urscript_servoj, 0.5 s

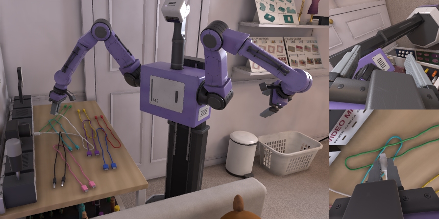R joints 153 15 -47 117 19 -18 11, 349 -589 79, 14 -29 -95, -91 -41 0, 16. L joints 157 -6 -90 124 30 -119 63, 34 438 304, -48 -57 -67, 69 24 -69, 94. Torso joints 686. Base. Camera 1177 722 675, -77 -53 -36, -59 81 5
servoj([2.6641, 0.2674, -0.8128, 2.0423, 0.3367, -0.3226, 0.1870]) # right
rq_move(212) # right
servoj([2.7329, -0.0966, -1.5680, 2.1691, 0.5315, -2.0689, 1.0965]) # left
rq_move(0) # left
set_torso([0.686])
set_base([0.000, 0.000, 0.0000])

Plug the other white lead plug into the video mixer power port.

servoj([2.7379, 0.4667, -0.7342, 1.8952, 0.1411, -0.3573, -0.1178]) # right
rq_move(255) # right
servoj([2.7331, -0.0975, -1.5680, 2.1696, 0.5312, -2.0685, 1.0964]) # left
set_base([0.000, 0.000, -0.0002])
